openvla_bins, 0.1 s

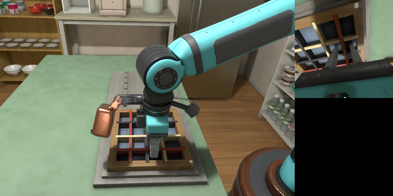R 16 128 573, -4 84 54, 6 54 -84, 36. Camera 1264, 4 -84 -53

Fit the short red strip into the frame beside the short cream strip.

128 111 126 128 128 128 83
